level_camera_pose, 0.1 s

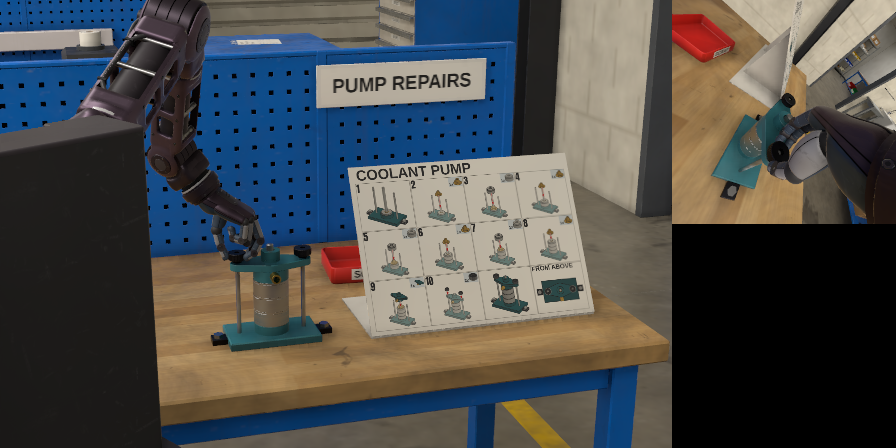R -166 555 1629, 0 100 0, 100 0 5, 23, tips 12 20 104, 20 56 105, 5 55 104, -8 34 52, -18 33 47. Base. Camera 712, 0 30 96, 100 0 0
R459639657500600500600500505023t500500500i500500500m500500500r500500500l500500500 B500500500

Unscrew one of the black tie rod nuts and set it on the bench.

R459639657500600500585500552008t503521493i499490497m500493498r500500498l500500498
